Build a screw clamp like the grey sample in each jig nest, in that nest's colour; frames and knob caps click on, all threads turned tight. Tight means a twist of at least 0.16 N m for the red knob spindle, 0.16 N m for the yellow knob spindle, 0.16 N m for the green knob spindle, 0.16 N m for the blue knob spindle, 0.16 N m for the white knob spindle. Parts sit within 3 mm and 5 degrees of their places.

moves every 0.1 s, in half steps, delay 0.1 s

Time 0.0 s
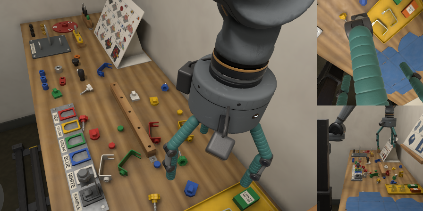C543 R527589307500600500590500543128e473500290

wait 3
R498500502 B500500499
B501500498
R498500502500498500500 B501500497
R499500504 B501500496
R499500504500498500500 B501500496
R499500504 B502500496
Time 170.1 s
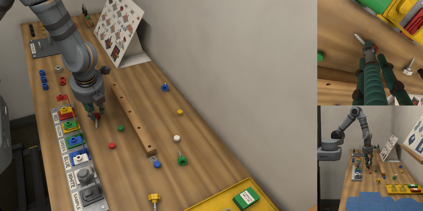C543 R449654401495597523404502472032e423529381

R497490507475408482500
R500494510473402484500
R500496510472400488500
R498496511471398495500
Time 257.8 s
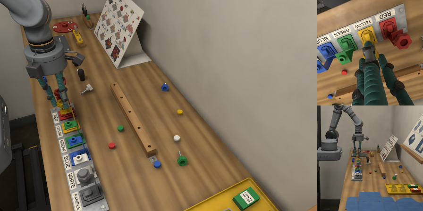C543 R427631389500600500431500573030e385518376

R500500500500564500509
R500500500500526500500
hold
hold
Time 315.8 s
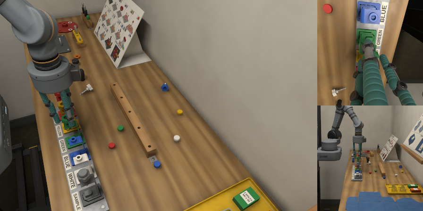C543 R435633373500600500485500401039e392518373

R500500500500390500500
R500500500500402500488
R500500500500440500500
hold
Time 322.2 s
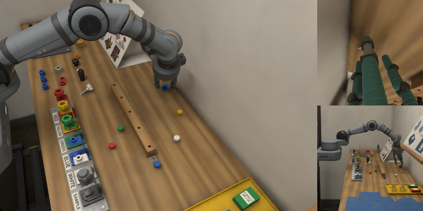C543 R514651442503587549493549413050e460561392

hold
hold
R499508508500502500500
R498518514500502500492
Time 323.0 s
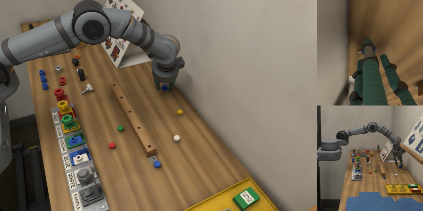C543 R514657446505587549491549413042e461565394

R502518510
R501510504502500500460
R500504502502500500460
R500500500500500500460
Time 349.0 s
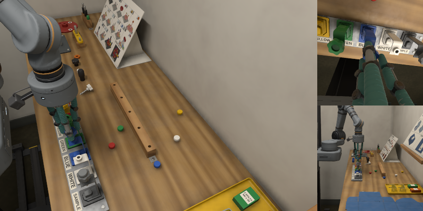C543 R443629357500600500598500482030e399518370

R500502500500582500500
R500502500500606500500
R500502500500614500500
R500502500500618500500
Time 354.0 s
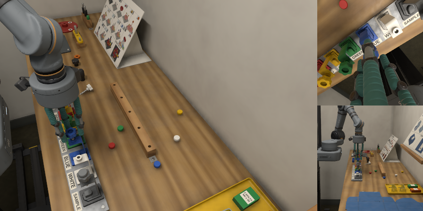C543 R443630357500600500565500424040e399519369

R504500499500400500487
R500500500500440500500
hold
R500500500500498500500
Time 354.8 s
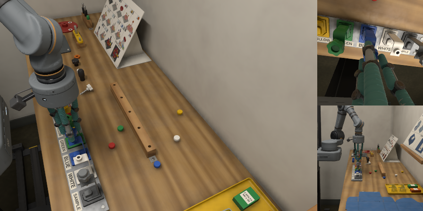C543 R443630357500600500599500484032e399519369

R500502500500580500500
R500502500500604500500
R502502500500614500500
R502502500500620500500
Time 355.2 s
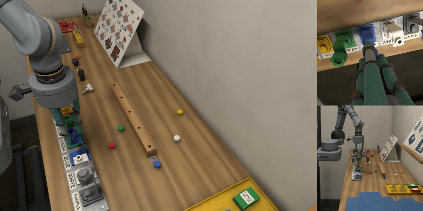C543 R443630357500600500578500438031e400519370

R502502500500620500500
R502502500500620500500
R500502500498620498500
R500502500498620498500
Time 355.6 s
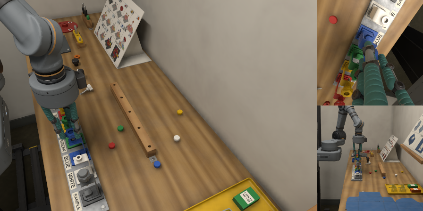C543 R443631357499600500501500400031e401518370

R502502498500618500500
R502502498500618500500
R502502498498620500500
R500502500498620500500
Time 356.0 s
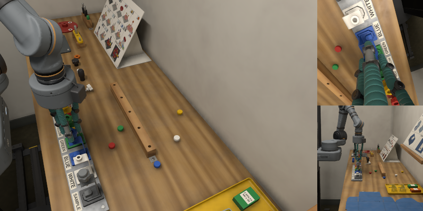C543 R443631357499600501423500436031e401518370

R500502500498620498500
R500502500498620500500e494504499
R502502498500620500500
R500502498500620498500
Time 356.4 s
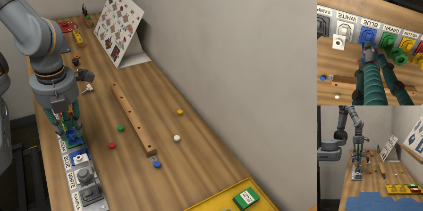C543 R443631357499600500402499520031e401518370

R500502500498620500500
R502502500498620500500
R502502500498618500500
R500502498500612500500
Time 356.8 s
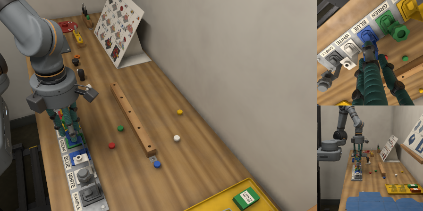C543 R443631357500600500454500589031e401518370

R500502498500598498510
R500500498500562500508
R500500500500526500500
hold
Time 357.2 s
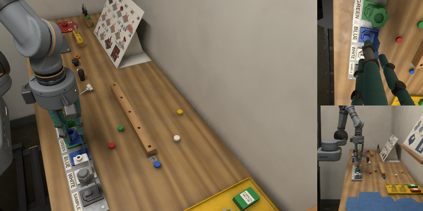C543 R443631357500600500521500598039e402518370

hold
hold
hold
R500500500500458500500
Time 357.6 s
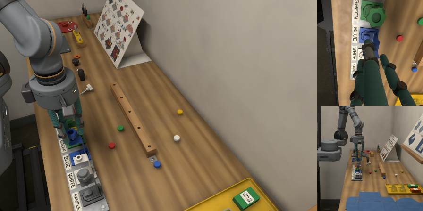C543 R443631357500600500523500597040e402518370

R500500500500414500500
R500500500500392500500
R500500500500386500500
R500500500500380500500
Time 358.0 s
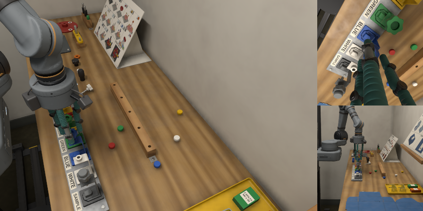C543 R443631357500600500462500593040e402518370

R500500500500380500500
R500500500500380500500
R500500500500378500500e493504497
R500500500500378500500
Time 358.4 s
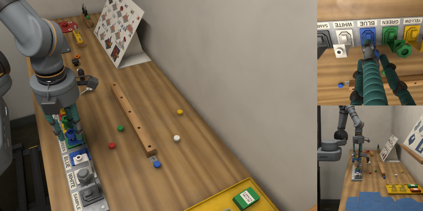C543 R443631357500600500404500528040e402518370

R498500500500380500500
R500500500500382500500
R502500500500382500500
R500500500500380500500
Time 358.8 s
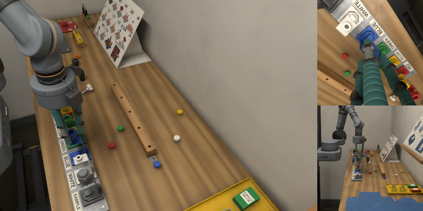C543 R443631357500600500418500442040e401518370

R498500500500380500500
R500500500500380502500
R500500500500380502500
R500500500500380500500
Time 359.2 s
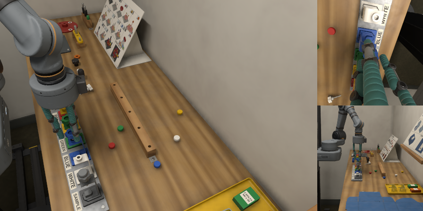C543 R443631357500600500494500400040e401518370

R500500500500380500500e493506495
R500500500500380500500
R498500500500380500500
R502500500500388500500
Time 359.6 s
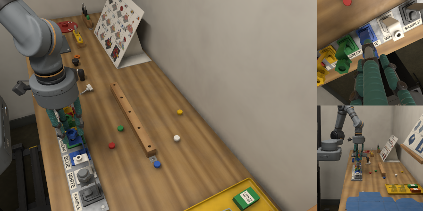C543 R443631357500600500574500433040e400519369

R502500500500402502488
R500500500500440500500
R500500500500478500500
hold
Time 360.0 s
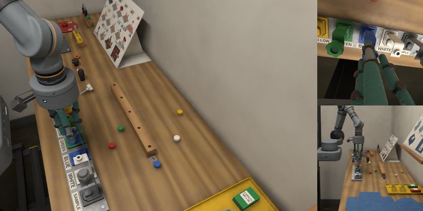C543 R443631357500600500599500485031e400519369

R500500500
hold
R500500500500508500495
R500500500500542500500
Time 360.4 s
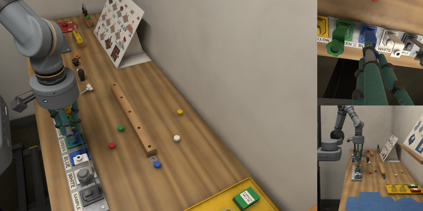C543 R443631357500600500599500485030e400519369

R500502500500582500500
R500502500500606500500
R500502500500614500500
R500502500500618500500
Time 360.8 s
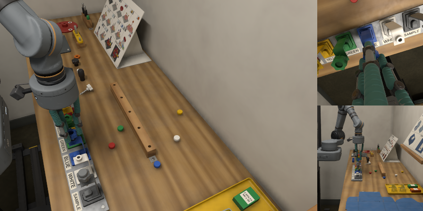C543 R443632357500600500563500423030e400519369

R500502500500620500500
R500502500500620500500
R502502500500620500500
R502502498500620500500
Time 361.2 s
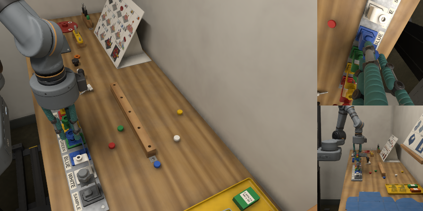C543 R443632357499600500480500402030e401518370

R500502498500620498500e496504499
R500502500500620498500
R500502500498620498500
R502502500498620500500
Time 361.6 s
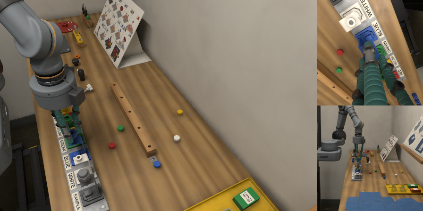C543 R443632357500600500416500445030e401519370

R502502498500618500500
R502502498500620498500
R502502498498620498500
R502502500498620500500
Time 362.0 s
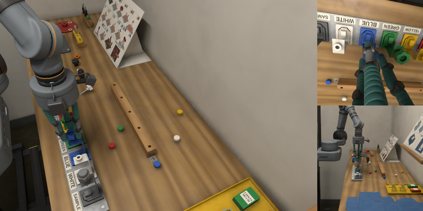C543 R443632357500600501405500530030e402518370

R502502500498620500500
R500502498500622500500
R500502498500618498500
R500502500498614500500
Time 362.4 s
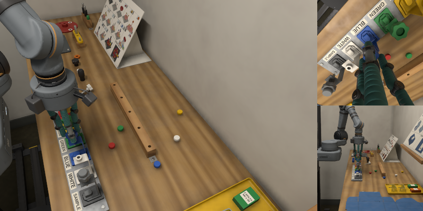C543 R443632357500600501475499597030e402518370

R502502500498600500510
R502500500500562500500
R500500498500526500500
hold
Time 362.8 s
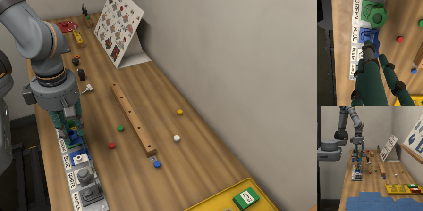C543 R443632357500600500523500597039e403518370

hold
hold
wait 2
R500500500500460500500
R500500502500420500500
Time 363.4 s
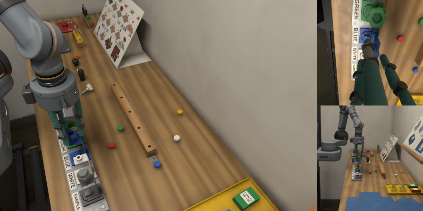C543 R443632357500600500524500597040e403518370

R500500500500400500500
R500500500500394500500
R500500500500390500500e493506497
R500500500500388500500
